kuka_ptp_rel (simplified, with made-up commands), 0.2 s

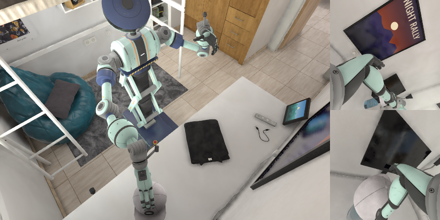R joints 87 35 -58 42 -139 67 -147, 792 -472 391, 13 -7 -99, 86 -49 15, 96, tips 15 -36 106, 21 130 107, 4 131 108, -13 131 105. L joints 48 45 4 134 70 -69 118, 472 189 662, 27 -96 10, -96 -25 13, 96, tips 15 12 123, 21 -106 124, 4 -106 125, -13 -107 122. Torso joints 470. Camera 983 -512 1288, -44 35 -83, 65 76 -2

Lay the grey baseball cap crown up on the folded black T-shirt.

R: PTP_REL {A1 -1.25, A2 -1.14, A3 -0.58, A4 -2.65, A5 -0.17, A6 -3.05, A7 -0.22}
L: PTP_REL {A1 -0.08, A2 0.00, A3 0.06, A4 -0.06, A5 0.05, A6 0.04, A7 -0.10}
